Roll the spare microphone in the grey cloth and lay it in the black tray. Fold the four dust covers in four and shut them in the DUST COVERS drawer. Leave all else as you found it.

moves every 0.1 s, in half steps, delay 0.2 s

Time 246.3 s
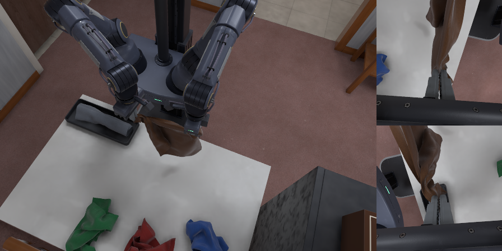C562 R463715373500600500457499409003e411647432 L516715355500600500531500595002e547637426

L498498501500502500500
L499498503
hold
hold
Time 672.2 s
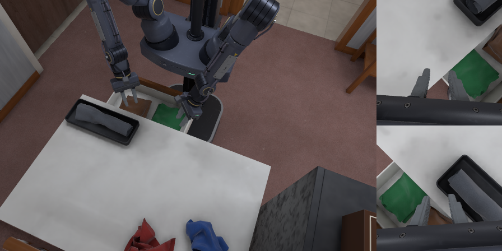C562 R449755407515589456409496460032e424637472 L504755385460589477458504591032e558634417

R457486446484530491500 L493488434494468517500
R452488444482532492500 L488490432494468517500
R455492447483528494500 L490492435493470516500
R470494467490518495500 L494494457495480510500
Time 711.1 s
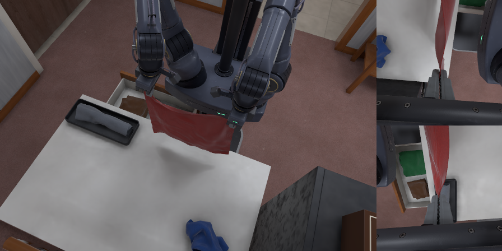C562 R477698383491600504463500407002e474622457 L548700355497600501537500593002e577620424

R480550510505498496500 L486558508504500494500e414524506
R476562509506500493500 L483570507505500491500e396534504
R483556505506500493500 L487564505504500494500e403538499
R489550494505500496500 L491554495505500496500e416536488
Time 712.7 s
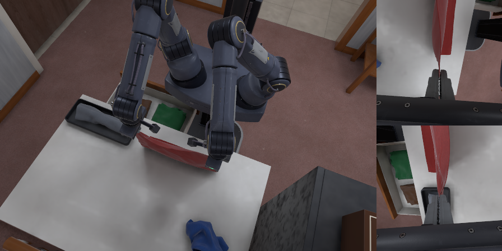C562 R463732361500598521464519409002e483630408 L536735334507598518536481591002e535644393

R481536447506500498500 L483536451506500498500
R483534451 L482534453
R481534452502500499500 L484534453504500500500
R482532453502500499500e493554449 L483532457
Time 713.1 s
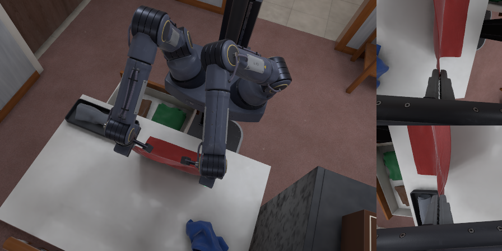C562 R459740350502597525464524410002e481640394 L531743323510597522536476590002e531654380

R482532455502500499500e494556451 L484532455502500499500
R482532455502500499500 L483530457
R483530457 L484528459502500499500
R485530456502500499500 L483528457
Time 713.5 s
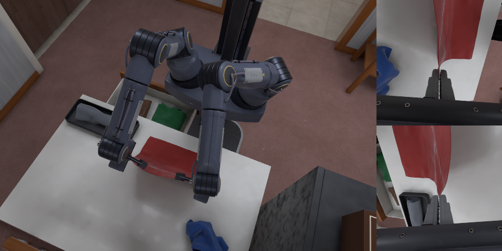C562 R455747340503596527464526410002e479650385 L528750314510596524536473590002e531663370

R485530456 L486530458
R483530457 L486528458
R484528459496500501500 L485528461496500501500
R485526461494500502500 L485526461494500502500
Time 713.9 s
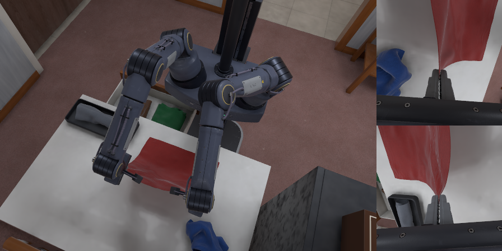C562 R451754331503596528464528411002e477662378 L524756305510596525536473589002e532673361

R486526465494500502500 L486524465
R492516480 L493514477
R497506493 L498506490499500503500
hold
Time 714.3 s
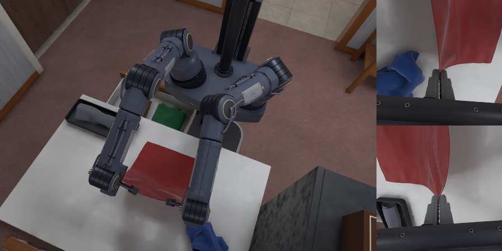C562 R448759323502597526464525410002e475671374 L521761297510597523536475590002e534680356

L501498504498500501500
L501498504
hold
hold
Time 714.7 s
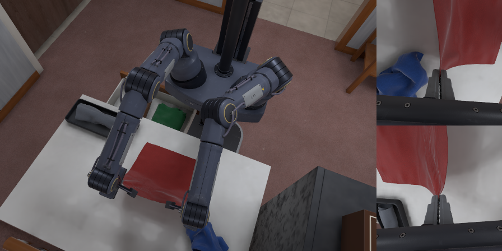C562 R448759322502597525464524410002e475671374 L521762296509597522536476590002e534680356

hold
R503498501 L503498501
L503496501
hold
R503498501
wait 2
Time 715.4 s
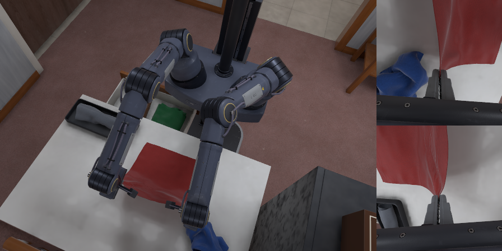C562 R448759322502597525464524410002e475671374 L521761296509597522536476590002e534680356

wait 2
R511492513491500504500 L511496511493500503500
R520486524483500507500 L520494522483500507500
R524482534478500509500 L525488531478500509500
R522486534478500509500 L524490534478500509500
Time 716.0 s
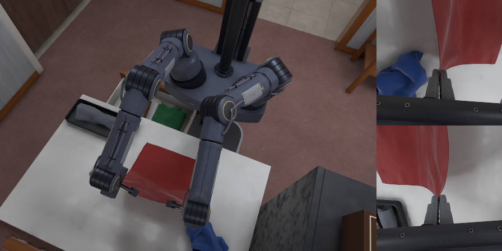C562 R450759324500598520463519409002e477664377 L522761298507598518536481591002e532675360

R522492534478500509500 L521494532480500508500
R523494536480498508500e525442537 L520498535480500508500
R521496543481498507500 L518498540480500508500
R521498548481500507500 L519498544480500508500
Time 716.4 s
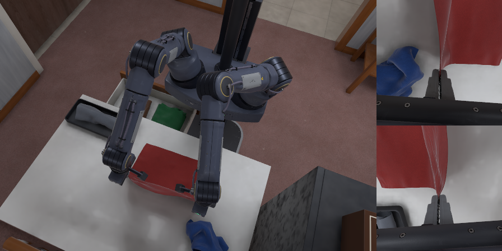C562 R454757331494600505463502407002e481650385 L527760305501600503537497593002e530663372

R520500550481500507500 L518498547481500507500
R520500552481500507500 L519500548483500507500
R521502554481500507500 L519502548481500507500
R522504551481500507500 L520504546481500507500
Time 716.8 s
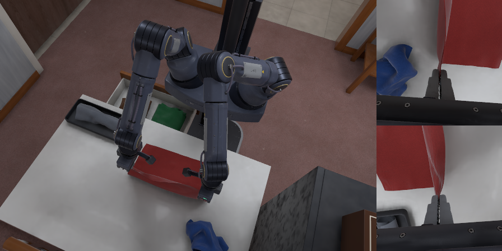C562 R458757341489599491464488408002e484640394 L530760314495599489537512592002e530654382

R521508548482500509500 L519506544481500507500e527458520
R520512546484500508500 L519510542481500507500e536458505
R518518545483500507500 L516518541481500507500e551456482
R517524543483500507500 L521526541484500504500e579458445
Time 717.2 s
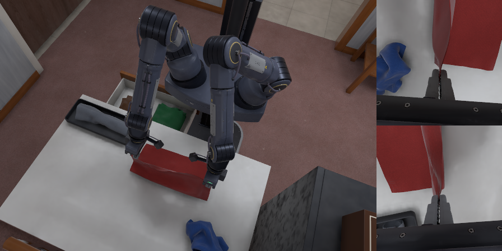C562 R462759350484596479465474410002e489635399 L534762323490596476536526590002e536645387

R514524535483500507500 L524530540489498500500e617464405
R513520527487500505500 L517520526488500503500e630480389
R512518525489500504500 L504510516486502508500e612500402
R512524530489500504500 L507514523488500507500
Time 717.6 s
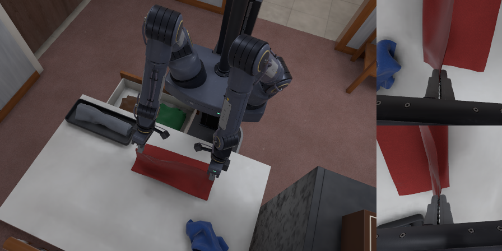C562 R464764358480593468466463414002e492635398 L537767330488593467535535587002e557638371

R515532537487500505500 L509526533486500508500
R517542543487500505500 L513536538485500506500
R517548543487500505500 L513540538485500506500
R515548539489500504500 L512538536490500506500
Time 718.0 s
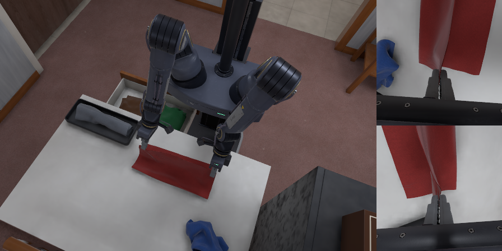C562 R467770364477589461467455417002e494641391 L539772335484589458533545583002e569644355

R515544537491500504500e500566444 L514536535491500506500
R515540537493500503500 L513534534
R513538534494500502500 L512530532494502502500
R510528526 L509522524
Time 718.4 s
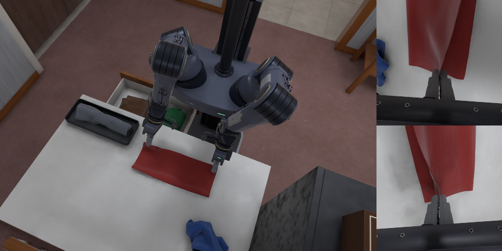C562 R470780372474585455469448420002e495654379 L542780342481586452531551580002e567657346

R505514513 L505510513
hold
hold
R501498502
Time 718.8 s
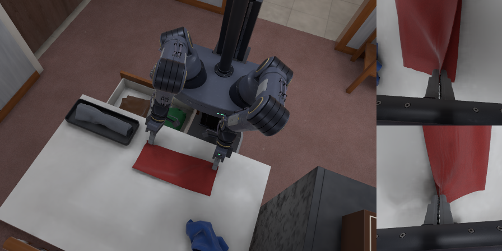C562 R471784375474585454469447421002e495661375 L543783345480585451532553579002e565662343

hold
hold
L501500502
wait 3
R498500494 L501500502
R496500489498500501516 L501500502500500500516
hold
R499498498500500500500
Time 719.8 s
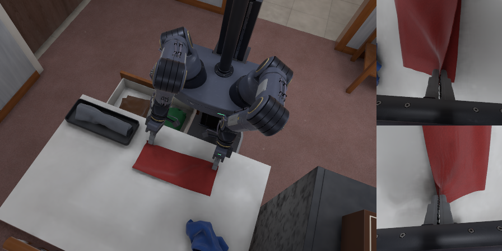C562 R471784374474585454469447421002e495661375 L543783345480585451532553579002e565662343

hold
hold
hold
L501498502
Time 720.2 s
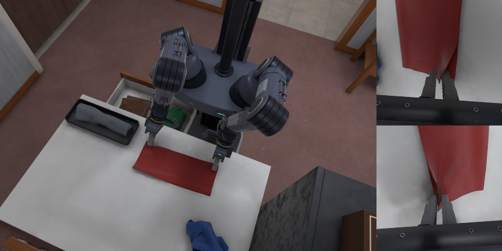C562 R471784374474585454469447421018e495661375 L543783345480585451532552579018e565662343

R501496508504500499500 L505496507502500499500
R501492514507500497500 L509492512506500498500
R500490517509500496500 L511490513509500496500
R501490519509500496503 L511488513509500496503
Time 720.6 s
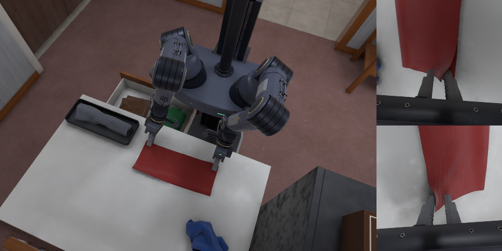C562 R471783375474586456468449420018e494659377 L544783346481586453532551580018e565661344

R499488520511500496500 L514486514511500496500e508464520
R500484522515500494504 L515484516514500492504e510458526
R498480522515500494500 L515482516516500492500e515456528
R498478522515500494507 L516480513517498493503e518456529
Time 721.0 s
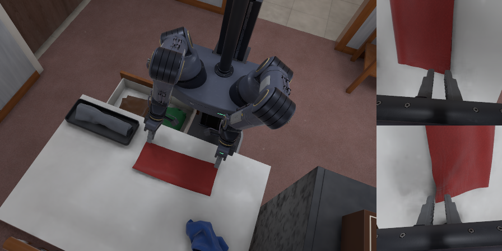C562 R471781378477590463467457416018e492652381 L546780349484590460534543584022e568654347

R496476512513504490500 L514474503516494496500e516450537
R492470501513508489503 L510470492516490496500
R489466494512512487500 L509468486516488496500
R489466494512512487500 L508468486516488496505
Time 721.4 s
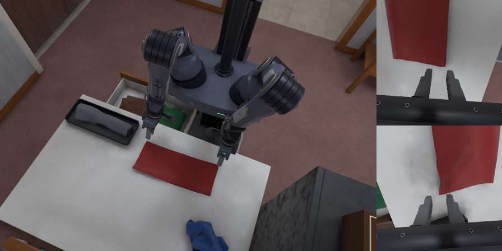C562 R470776381482594472462468413028e488643390 L549775349489595470532532589025e571644355

R491468493510510487500 L508470488516490496500
R491470493511508489505 L504472488514490499503
R491470495511510489500 L503472486514490499500e387490611
R491468493510510487500 L504468483514488499500e383508608
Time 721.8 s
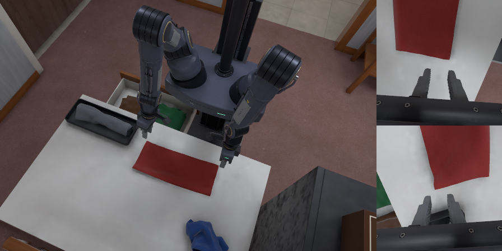C562 R468769379489598481454478414033e482635401 L551769347493598480526521594033e563635370

R494476496507508491500 L506474489509490496500e423514573
R497486497 L505486496
L506498500
R503498501500500500500
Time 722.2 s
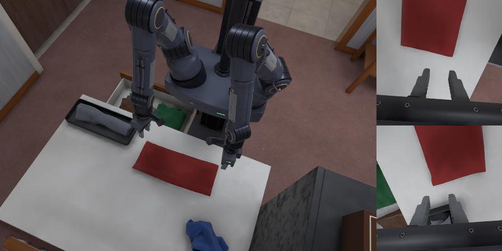C562 R466765378494599487448486416033e478632407 L551765344495599487520514597033e547636386

hold
hold
R514496475504484499500 L500498506503488501500
R530492450506470498503 L499500509505476502503
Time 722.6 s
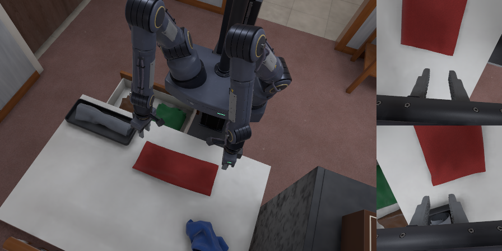C562 R466765378494599487448486416033e478632407 L551765344495599487520514597033e547636385

R537492436507462497500 L497500510508468503500
R540492437507460497504 L497502510508468503500
R539492440506460498500 L497502510508468503500
R541494441506462498500 L497502508506470504505
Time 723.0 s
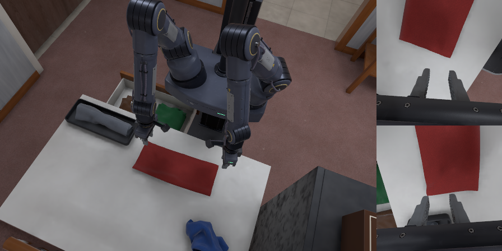C562 R472763366499600491469491405037e479634404 L551765346495599490500510600033e543638388

R541496445506464498500 L497502508506470504500
R543496446507462497500 L498502507505470502500
R545496450507462497500 L497502508507470502500
R546498452507462497503e513524467 L497504508508468503500
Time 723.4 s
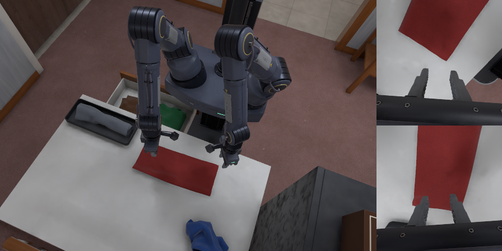C562 R481762355502600496496496400037e480637398 L550765347495600494479505598038e540640390

R549498455506462498500 L496504506506468504500
R550498457506462498504 L498504505506468504503
R553498460506460498500 L496504506506468504500
R553500464506462498500 L496504506506468504500
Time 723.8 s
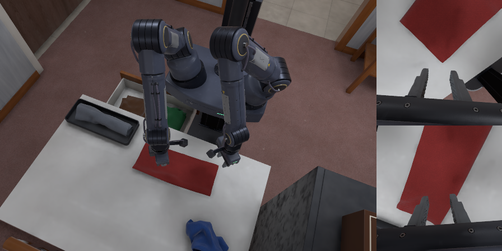C562 R490762345504600502523501403041e482642392 L549766348494600497457500590038e537643390

R557502465504462499500 L495504504505472502500
R560502466502466499500 L496506501503474501500
R566506466502466499500 L494508502500474500500
R570508464500466500500 L494508502500472500500
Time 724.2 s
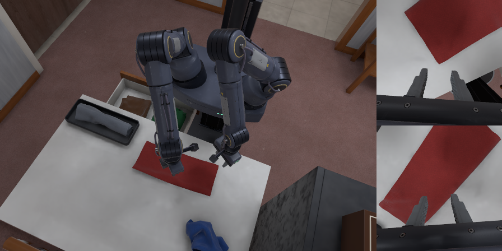C562 R502763337504600507548504412041e486647386 L548768348492600499439496579041e535645390

R572512463500464500500 L494508500501474502500
R573514463500464500500 L494510500501474502500
R570518466500466500500 L496512500500474500500
R569520467500466500500 L494512500500472500500
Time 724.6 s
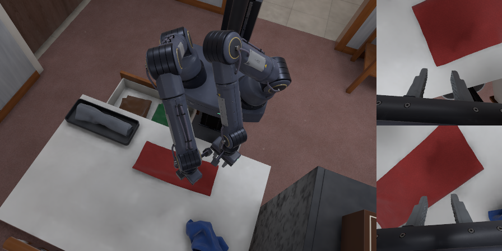C562 R516765329502600509568505427041e493655379 L546770348492600498425495567041e533647390

R562520471500466500500e545542474 L496512500500472500500
R554520474498464501500 L496514500501474502500
R542522481498464501500 L497514499501474502500
R534522487500466500500 L498516501500474500500
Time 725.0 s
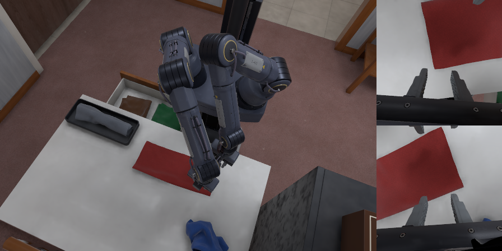C562 R529769323499600509584505446041e502663374 L545772348492600497414495551041e530650390

R522522491500476500500 L498516501500480500500
R517524495500484500500 L499518503500486500500
R512526497500490500500 L501518502500490500500
R511530502500490500500 L501522502500490500500
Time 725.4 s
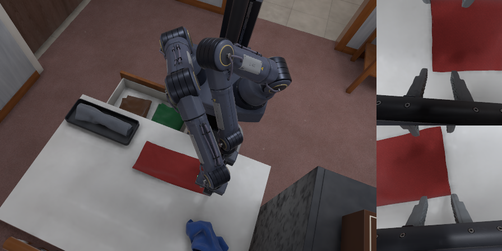C562 R534774320497600509593506462041e506669371 L545776348493600496408495538041e529653389

R510532503498490501500 L501522502498490501500
R506530504498492501500 L501522502498492501500e502510478
R503518503500496500500 L501514502500496500500e505504481
hold
